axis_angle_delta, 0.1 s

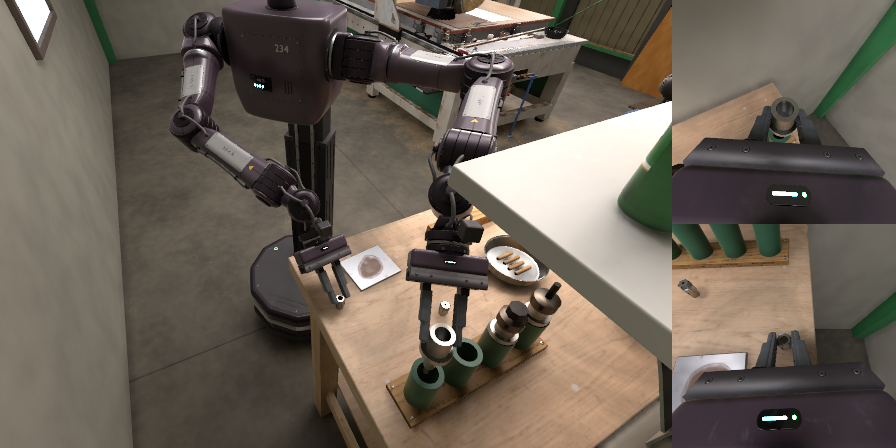R 536 327 918, 48 57 -66, 77 -64 0, 20. L 666 520 1080, 78 14 -61, 17 -98 0, 35. Camera 966 447 1542, -70 -22 -68, -32 95 2

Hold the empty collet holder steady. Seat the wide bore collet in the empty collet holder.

right position: -0.1 -0.3 1.0; rotation: 0.69 -0.71 -0.12 0.1; gripper: 0.9
left position: -1.6 -1.6 2.2; rotation: 0.10 -0.04 -0.99 4.0; gripper: 1.5
